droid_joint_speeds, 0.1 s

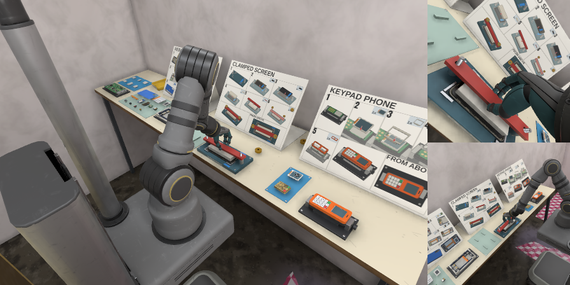R joints -1 29 37 127 -103 36 122, 427 200 53, 3 -2 -100, 100 1 3, 20, tips 13 22 104, 21 54 105, 6 55 105. Torso joints 565. Base. Camera -132 -418 680, 51 62 -59, 72 -68 -9

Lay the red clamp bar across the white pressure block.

[0.00, -0.02, 0.01, 0.03, -0.03, 0.02, 0.10, 0.94, 0.000, 0.000, 0.000, 0.000, 0.000, 0.000, 0.000, 0.000, 0.000, 0.000, 0.000, 0.000, 0.00]
